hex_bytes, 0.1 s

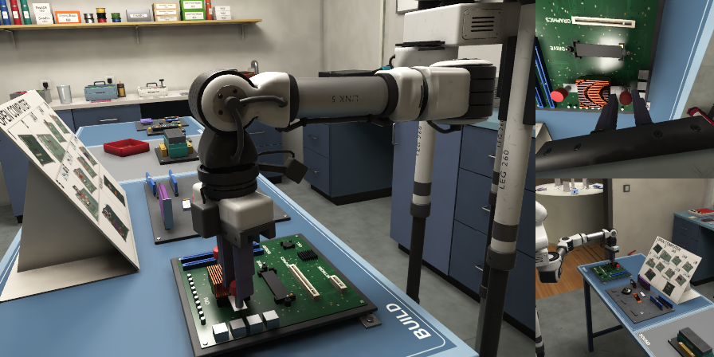R -51 273 447, 0 100 0, 58 0 -82, 23. Base. Camera 335, -1 30 95, 100 5 0

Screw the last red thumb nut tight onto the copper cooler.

80080080080080278AB4C800800800
